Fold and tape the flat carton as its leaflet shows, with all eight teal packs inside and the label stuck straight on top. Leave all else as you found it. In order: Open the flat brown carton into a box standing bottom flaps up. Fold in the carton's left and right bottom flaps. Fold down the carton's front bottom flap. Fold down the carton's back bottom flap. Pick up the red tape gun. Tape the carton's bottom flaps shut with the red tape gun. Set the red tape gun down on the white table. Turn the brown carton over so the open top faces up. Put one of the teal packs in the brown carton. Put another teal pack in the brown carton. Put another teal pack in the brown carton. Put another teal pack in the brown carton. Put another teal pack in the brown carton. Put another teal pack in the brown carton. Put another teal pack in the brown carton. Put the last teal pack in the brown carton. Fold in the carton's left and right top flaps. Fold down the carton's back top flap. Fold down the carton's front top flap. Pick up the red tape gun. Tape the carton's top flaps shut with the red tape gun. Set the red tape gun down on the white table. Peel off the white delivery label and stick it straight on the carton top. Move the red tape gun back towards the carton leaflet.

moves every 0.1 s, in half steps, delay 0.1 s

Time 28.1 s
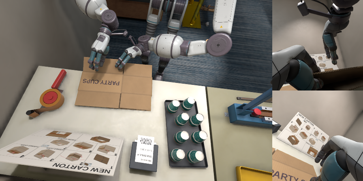C563 R457668372475581447472442423040t521526654i530587655m506586655e405614508 L483685382434545440502581558000t523455652i531438653m506435653e617643387

R485512597466504517500t500502500i500498500m500499500e499490573
R485512597466504517500t501507498i500493498m500496499
R488512596466504515500t500501500i500498500m500498500
R488518596466504515500t500504500
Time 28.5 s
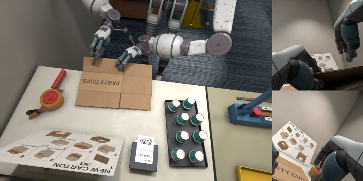C563 R454669392466563430479423440025t522534653i530580655m506580655e405612524 L484685382434545440502581558000t523455652i532438653m506435653e617643387

R488524592466504517500t500508498i500495499m500497499
R491542578466502517500t500501500i500500499m500501500e518530520
R496560559466502515500t500499500i500501500m500501500
R502574533466504515500
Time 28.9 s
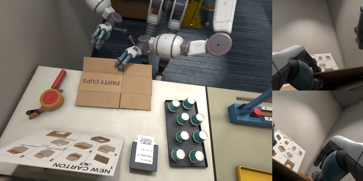C563 R452672410459541419487409461015t522541652i530575654m506576654e407614532 L484685382434545440502581558000t523455652i532438653m506435653e617643387

R508580512466504515500
R511584498466504515500
R511580489468504515500
R509570471473504513500e562586445
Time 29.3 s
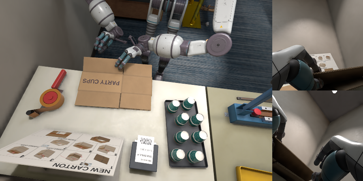C563 R452687414455515412497401484020t522537653i530578655m506578654e417632528 L484685382434545440502581558000t523455652i532438653m506435653e617643387

R506556453479504509500
R500532435
R495514429 Li497514493
R493500435
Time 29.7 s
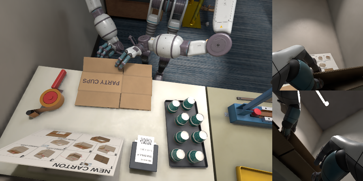C563 R454698405453498412504400500020t522537653i530578655m506578654e429647517 L484685382434545440502581558000t523455652i532438653m506435653e617643387

R497500447 Lt503476491m501508496
R499500454
R499500459 Li499515493m501505498
R499500474 L499500504502502501500
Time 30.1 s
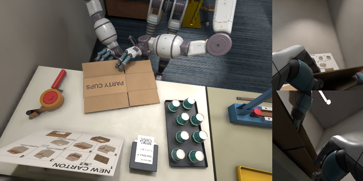C563 R452698393452498412503400500020t522537653i529578655m506578654e431650511 L484685382435545439502581558000t523456653i530438653m506437651e617643387

L499500502
R500500500
Rt500501500i500498500m500498500
Rt500504500i500495500m500495500
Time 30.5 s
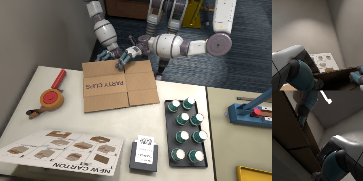C563 R452698390453499412503400499021t522537653i530578655m506578654e432650509 L484685382434546440502581559000t523456653i528438653m507437651e617643387

Ri500495500m500499500
Ri500494500m500501500
Rt500503501i500499500
Rt500503501
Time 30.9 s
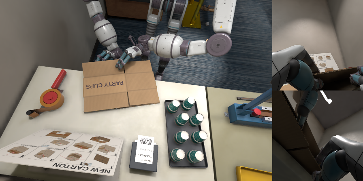C563 R452698390453499412503400499014t522541653i530573655m506577655e432650509 L484685382434546440502581559000t523456653i528438653m507437651e617643387

Rt500504500
Rt500506500
Rt500506500
hold
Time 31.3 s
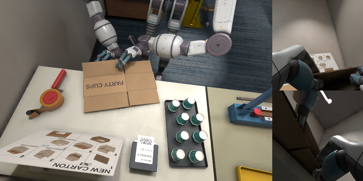C563 R452698390453499412503400499009t522546654i530574655m506578655e432650509 L484685382434546440502581559000t523456653i528438653m507437651e617643387

Rt500501499i500498499m500499499
Rt500506497i500493498m500497499
Rt501516494i500488496m500494498
Rt502524490i499482494m500491497 Lt503475490i501516492m500504499
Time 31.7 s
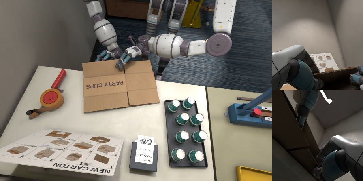C563 R452698390453499412503400499002t522551652i530572654m506576654e432650509 L484685382434546440502581559000t523456653i528438653m507437651e617643387

Rt503524489i499482493
Ri499481493
Rt503523490i500481492m501494498
hold
hold
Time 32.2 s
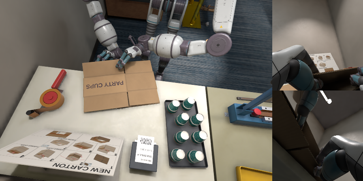C563 R452698390453499412503400500000t522553652i530571654m506572653e432650509 L484685382434546440502581559000t522456653i526438652m506437652e617643387

hold
R502502507 L499496497
R505502515 L500492494503502499500
R505500521 L499490491
R505500521 L499490491
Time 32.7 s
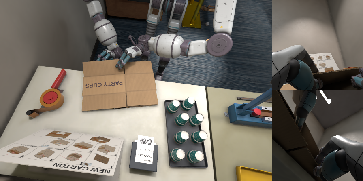C563 R453698391452499412503400500000t523553652i531571654m506572653e432650510 L484685382434547441503580559000t522456653i526438652m506436652e618643386

R505502521 L498492493501502498500
R505502521e493494506 L499492491
R502500516 L501494492
R501500509
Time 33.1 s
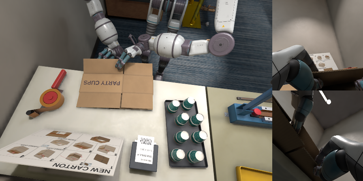C563 R454698395452499412503400499000t523553652i531571654m506571652e431650512 L483683381434547442505580560000t522456652i526438652m506436653e619641385

hold
Li503517492
Rt501517493i499485494m500497499
Rt500506498i499495499m500499500
Rt500499500i500501500m500501500
hold
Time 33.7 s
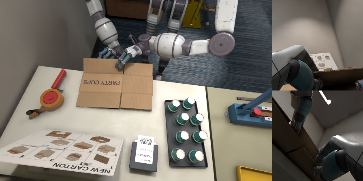C563 R454698395452499412503400499000t523553652i530572655m506572653e431649512 L483683381434547442505580560000t522456652i527438652m506436653e619641385

Rt500499500m500501500
Ri500500499
Rt500497500i500502500m500503500
Ri500503500
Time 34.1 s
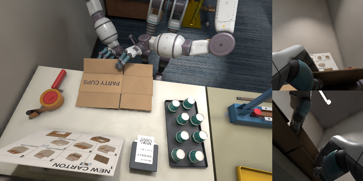C563 R454698396452499412503400499002t524551652i531574655m506574653e430649512 L483683380434547442505580560000t522455652i527438652m506435653e619641385

Ri500503500
hold
Rm500499500
Ri500499500
R501500498i500498500
R499500487
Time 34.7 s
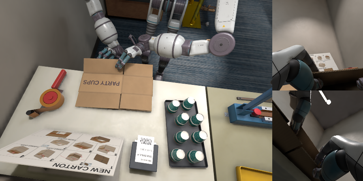C563 R454698396453499412503400499008t523548652i531577655m506576653e430649512 L483683380434547442505580560000t522455652i527438652m506435653e619641385

R497500475
R493500469
R495500470
R497500481
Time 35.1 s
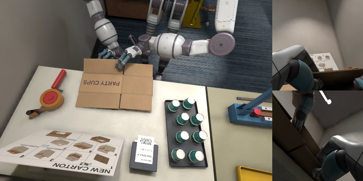C563 R453698392452499412503400500007t523548652i531576655m506575653e431650510 L483683380434547442505580560000t522455652i527438652m506435653e619641385

Lt504476491m500507496
hold
Rt498497501i499498500m499501501
Rt498500501i499495500m499498501
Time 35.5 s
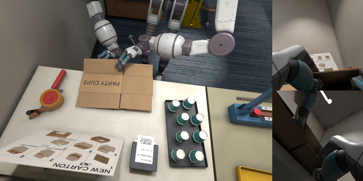C563 R453698389453499412503400499007t523548652i531576655m506575653e432650508 L483683380434547442505580560000t521455652i527438652m506435653e619641385

Rt498501501i499499500
Rt499503501m500496501
Rt500504500m500496500
Rm500498500
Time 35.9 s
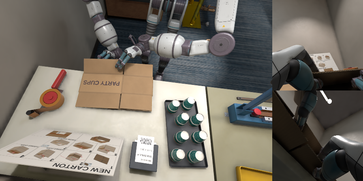C563 R453698389453499412503400499005t521549654i530574655m506573655e432650508 L483683380434547442505580560000t521456652i527438652m506435653e619641385

Rt501506498i500494499m500499499
Rt502515494i500488496m501496498
Rt503525489i500482493m501492496
Rt503525488i499483493m501491496
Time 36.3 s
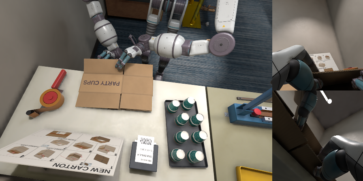C563 R453698389453499412503400499000t522553653i530572654m506572654e432650508 L483683380434547442505580560000t521456652i527438652m506435653e619641385

Ri499482493m500491496
hold
hold
R500500500500500506500 L502498501
R500496500501500513500 L504492500497500501500
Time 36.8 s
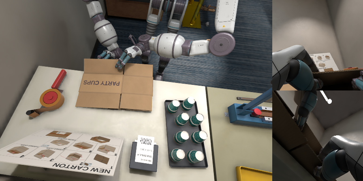C563 R453698389453499412504400499000t522553652i529571654m506571654e432650508 L483683380434547442505580560000t521456652i527438652m506435653e619641385

R500486500504500517500 L504478500e504486489
R498472499508500518500 L503460497504500501500e509478482
R496448499515500517500 L504434491513500499500e518468477
R498428499522498515500 L505418487520500497500e526462472
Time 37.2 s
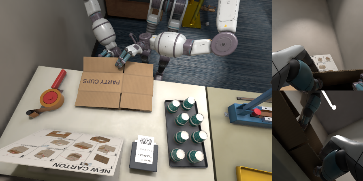C563 R453694389453496412516401496000t522553652i529571654m506571654e429648509 L484677380433547442504580560000t521456652i527438652m506435653e620638383

R499404497528496515500 L506396479526500499500e531450465
R500392496535496516500 L506388472530500499500e530444462
R500382494537496516500 L508380464533500498500e528436462
R501382492538494517500 L508382462534500496500e526432461
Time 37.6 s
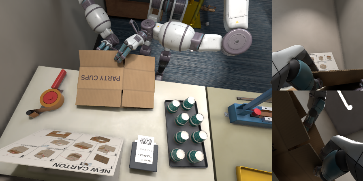C563 R453675388454511412526407475000t522553652i529571654m506571654e415631516 L485656375434558453506566575000t522456652i527438652m506436653e625629376

R503386488537492515500 L509386461534500496500e525430465
R503392486535492514500 L510394459531500497500e524428466
R507402483533492515500 L513406456529500498500e527428470
R510408480531492514500 L517416451529502498500e532428474
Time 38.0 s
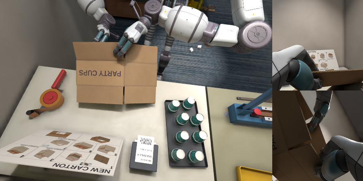C563 R454653386455528415537419454000t522553652i529571654m506571654e403609523 L486635368435569468507547588000t522456652i527438652m506436653e631614369

R512414475532490512500 L517422445529502496500e537430478
R514418471532490511500 L520426439529502496500e540430481
R514424469532492511500 L521436435529502496500e542432486
R518432466532492511500 L523448431529504496500e540436490
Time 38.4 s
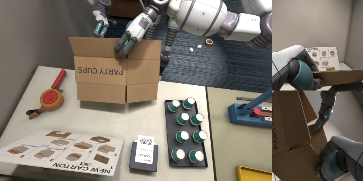C563 R457636381457543421546435440000t522553652i529571654m506571654e398594525 L490620357436576485509527596000t522456652i527438652m506436653e638600364

R516440463533490509500t502524490 L521456429529504496500e539442494
R517448462533490509500 L520466426529504496500e534450496
R516452459533490509500 L519472424529504496500e527456498
R517458457534488507500 L520482422529504496500e522460498
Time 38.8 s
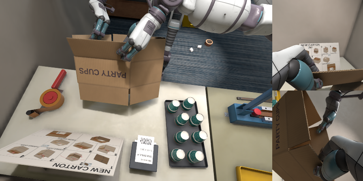C563 R460625374459558429554453430000t522553652i529571654m506570654e396586519 L494612344438578503513507599000t521456652i527438652m506435653e645588362

R513462456533488504500 L521488420529504496500
R512468458533486504500 L520494422527504496500
R510474459530486505500 L517500423526504495500
R509478461530484505500 L517506425526504495500
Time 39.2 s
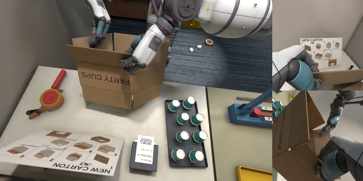C563 R463619365462571441562472427000t522553652i529571654m506570654e394581506 L498609330441578521517486598000t521456652i527438652m506435653e648582362

R508484462529482503500 L517512425524506494500
R506486464527480502500 L515516429524506494500e480492492
R502492468525478503500 L514520432521506495500e475496492
R500494472523476502500 L515522435519504495500e472500494
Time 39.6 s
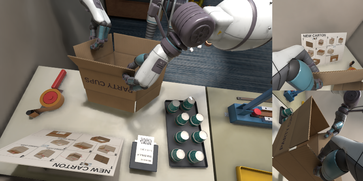C563 R465616358467580450572487432000t522553652i529572654m506570653e394575494 L500611317445574538521469593000t521456652i527438652m506435653e645580361

R496498477523472501500 L515526439517506494500e470506495
R495500479522470500500 L515530446516506493500e466508493
R492504482520468499500 L515534450516506493500e468510494
R491506484520466499500e508488464 L516534455515506495500e466508493
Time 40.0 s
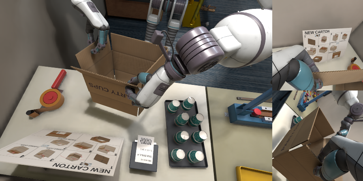C563 R464617353476587457584497446000t522553652i529572654m506570653e395570485 L503615306449570549524457587000t521456652i527438652m506435653e639581359

R490506487519466497500e507492466 L519534458513506494500
R492504493515464495500 L519530462511506494500
R494506498510464495500 L522526470509508495500
R495502502507464498500 L525518475503508497500
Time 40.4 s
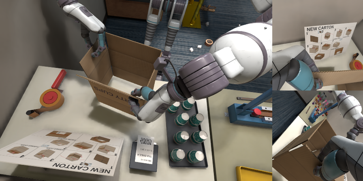C563 R463618351488592462595499469000t522553652i529572654m506570653e397569478 L506621299454566559528448581000t521456652i527438652m506435653e632582358

R496500505504464500500 L524510482501508498500
R497500507503464499500 L527508485499506497500
R497500507501464498500 L527506487498506499500
R498502510501464498500e507504481 L528506489498508499500t505477492m501506497
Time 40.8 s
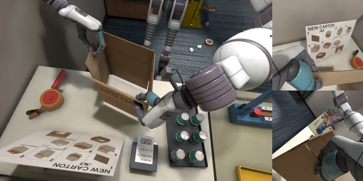C563 R463619352499592462600499494000t522553652i529572654m506570653e398572474 L511622297457566562532447579000t522456652i527438652m506435653e631583358

R496500509500466500500 L525508491499508497500
R497498507500468500500t501524489i500481492m501493497 L523504492497508497500
R499502508503472499500 L522508494498506499500
R499502508503474499500 L521506495498506499500
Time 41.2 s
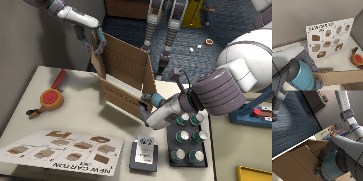C563 R464619353509592462598498518000t522553652i529572654m506570653e400573471 L514622296461567563537449577000t522456653i527439652m506435653e632583358

R497500507502476501500 L519506495498508499500
R499500508500478500500 L517506494498508499500
R498500510500480500500 L516508493499506497500
R498500510502484501500 L514508492499506497500
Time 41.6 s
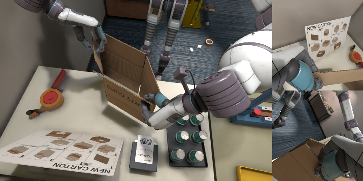C563 R465619354516592464594497534000t522553652i530572654m506570653e401575467 L517622296464567565542450576000t522456653i527439652m506436653e633584359

R498498510502488501500 L510506491498506499500
R498500510502490501500 L510508491498506499500
R497502512 L508508490499506497500t503475491i502515492
R497502512t501523490i500479491m500495498e497490503 L507506488499506497500
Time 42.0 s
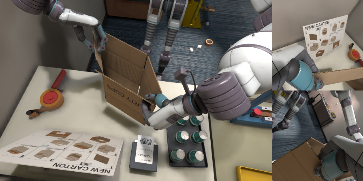C563 R465619355519592465591496541000t522553652i529573655m506569653e402576465 L517622297467568566546451574000t523457653i527439652m506436653e632584358

Re497490503
hold
L511504489
hold
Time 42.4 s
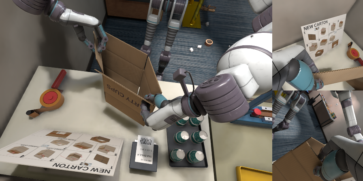C563 R466620356519592465591496541000t522553652i530573655m506569653e402575465 L517622296468568566548451573000t523457653i526439652m506436653e631584358

R495498507501496503500
R493498506501492503500 L514506492
R493498506502490501500 L517506496
R493500506502492501500
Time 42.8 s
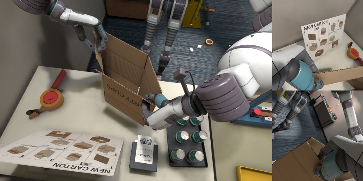C563 R465620356520591465590497543000t522553652i530573655m506569653e402575465 L517622297468568566548451573000t523457653i526439652m506436653e631584358

L513506490498500499500t501475491m500505497
R498498510504508501500i499478491m500497499 L502506484498502499500
R500500515504522501500 L489508479498504499500
R500500517503530503500 L478508479499506497500e457490494
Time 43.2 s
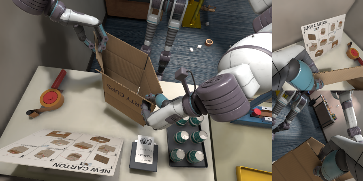C563 R466620356519592465591496541000t522553652i530573655m506569653e402575465 L517622296469568566549452573000t523457653i526439652m506437652e631585358

R500500517501534503500 L474508479497506497500e454488493
R503498514502542501500 L471506480496504499500e451490494
R507500516504548501500 L466508482498504499500e448496497
R508500514504552501500 L462508487498506499500e445496498
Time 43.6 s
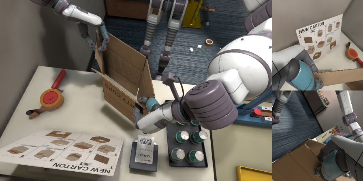C563 R466620358508592462599497514000t522553652i530572654m505571654e399574473 L510623294471568567552453571000t522457653i526439652m506436652e622583357

R510502513502554501500m501493497 L456510491498506499500e445496498
R508502512502556501500 L454508497496504499500e449496499
R511500511502556501500 L454508503496504499500e452498501
R512498509501554503500 L458508509498506499500e458498503
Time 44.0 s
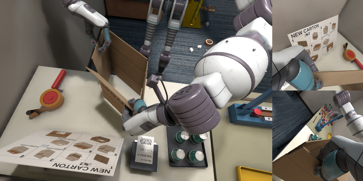C563 R468621360492593464597499475000t521553652i530570654m506572654e396571482 L501623293474569567556454569000t522456653i526439652m506436652e611582356

R513502510501552503500 L461512511498506499500
R512500507500546500500 L466508510498506499500
R511500504500540500500 L470504512497504501500
R509500504500534500500 L474504511497504501500
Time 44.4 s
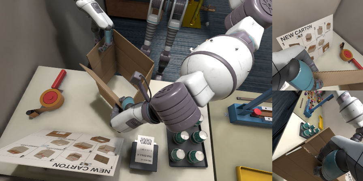C563 R469621362479593469583500444000t521553652i530570654m506572654e395568485 L493624296477570568559455567000t522456653i526439652m506436652e603582357

R509500504500528500500 L479504511497506501500
R505500504500518500500 L487502506
hold
hold
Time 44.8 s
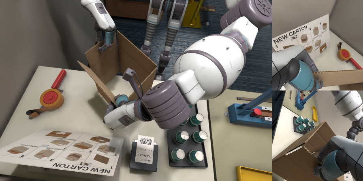C563 R470622362474593473572500431000t521553652i530570654m506572654e396568483 L489625298479570568562456565000t522456653i526439652m506436652e599582357

R502498501
R502500501 L502502501500498500500
R497516503501506498500t503523490 L509516516501490496500
R491532507501512496500 L515532534502480494500
